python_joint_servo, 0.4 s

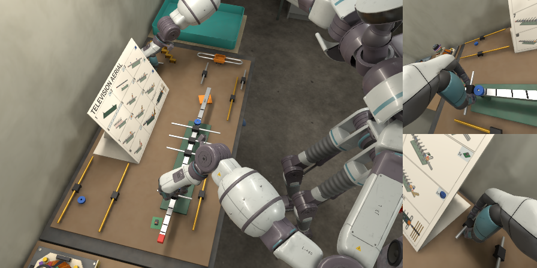R joints 118 64 -124 84 87 -22 28, 791 -474 30, 0 18 -98, 100 1 0, 14, tips 21 34 153, 25 81 155, 9 56 78. L joints 84 51 -73 115 35 -80 74, 712 190 98, 0 0 -100, -99 -17 0, 14, tips 21 -34 153, 23 -80 154, 9 -55 79. Torso joints 467. Base. Camera 730 687 1119, -11 -58 -80, -99 13 5
right.servo_j([2.053, 1.109, -2.158, 1.472, 1.516, -0.377, 0.491])
right.gripper.move(0.014)
right.move_thumb(0.021, 0.034, 0.153)
right.move_index(0.025, 0.081, 0.155)
right.move_middle(0.009, 0.056, 0.078)
left.servo_j([1.471, 0.890, -1.265, 2.012, 0.615, -1.399, 1.283])
left.gripper.move(0.014)
left.move_thumb(0.021, -0.034, 0.153)
left.move_index(0.023, -0.080, 0.154)
left.move_middle(0.009, -0.055, 0.079)
torso.move(0.467)
base.move(0.000, 0.000, 0.000)

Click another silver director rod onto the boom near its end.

right.servo_j([2.128, 1.176, -2.129, 1.554, 1.492, -0.471, 0.499])
right.gripper.move(0.000)
right.move_thumb(0.026, 0.064, 0.143)
right.move_index(0.028, 0.053, 0.145)
left.servo_j([1.491, 0.894, -1.276, 2.020, 0.630, -1.409, 1.286])
left.gripper.move(0.016)
left.move_thumb(0.021, -0.032, 0.153)
left.move_index(0.023, -0.082, 0.154)
